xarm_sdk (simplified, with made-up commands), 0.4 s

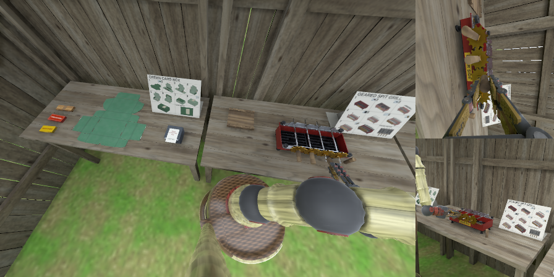R 117 -538 181, 90 -32 -31, 29 -11 95, 24. Base. Camera 33 173 923, 46 -8 -88, -18 -98 0
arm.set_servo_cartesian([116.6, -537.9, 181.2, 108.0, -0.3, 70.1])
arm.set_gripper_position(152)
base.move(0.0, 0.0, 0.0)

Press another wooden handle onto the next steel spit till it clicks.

arm.set_servo_cartesian([69.7, -575.9, 123.4, 91.9, -0.3, 69.9])
arm.set_gripper_position(2)
base.move(0.0, 0.1, 0.0)
